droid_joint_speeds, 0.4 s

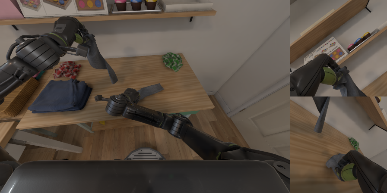R joints 38 -8 -68 100 -17 -115 74, 419 80 929, 17 -5 -98, 95 -27 18, 0, tips 18 47 121, 16 62 126, 3 56 126, -13 51 122, -28 53 109. L joints 66 67 -50 127 19 -58 64, 555 249 1227, 77 -4 -64, -64 5 -77, 0, tips 18 -44 122, 17 -60 127, 3 -54 125, -13 -48 122, -27 -50 109. Torso joints 461. Base. Head 0 54. Camera 97 -7 1419, 58 0 -81, 0 -100 -1

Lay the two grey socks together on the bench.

[-0.02, 0.07, 0.04, 0.08, 0.03, 0.01, -0.01, 1.00, 0.000, 0.000, 0.000, 0.000, 0.000, 0.000, 0.000, 0.000, 0.000, 0.000, 0.000, 0.000, 0.000, 0.000, 0.000, 0.05, -0.11, -0.03, -0.01, -0.02, -0.10, -0.04, 1.00, 0.000, 0.000, 0.000, 0.000, 0.000, 0.000, 0.000, 0.000, 0.000, 0.000, 0.000, 0.000, 0.000, 0.000, 0.000, 0.000, -0.029, 0.143, 0.005, 0.00, 0.00]
